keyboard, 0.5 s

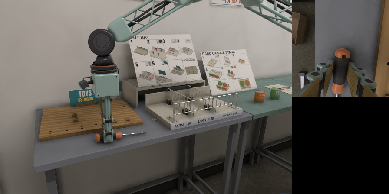R -145 382 723, 0 100 0, -33 0 95, 32. Base. Camera 411, 0 31 95, 100 0 0

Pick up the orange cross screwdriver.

> d40 r49 w36 k4 q3 j10 x4
